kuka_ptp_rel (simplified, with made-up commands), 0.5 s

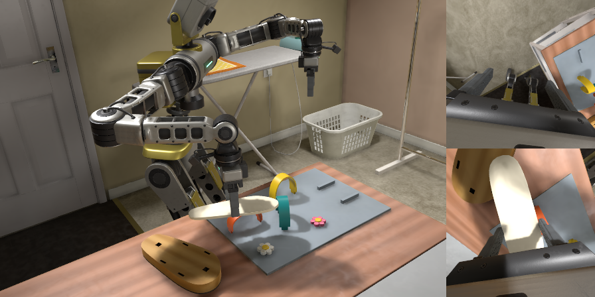R joints 103 106 -107 117 -99 87 -10, 279 -489 123, 3 -6 -100, -37 93 -7, 73. L joints 101 29 -88 92 -80 97 -115, 456 99 248, 0 0 -100, 0 -100 0, 110. Torso joints 411. Base. Camera 501 -1389 733, -23 87 -43, 97 22 -7

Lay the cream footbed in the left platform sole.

R: PTP_REL {A1 0.20, A2 13.83, A3 2.54, A4 -6.33, A5 0.34, A6 2.41, A7 8.02}
R: GRIP(63.5)
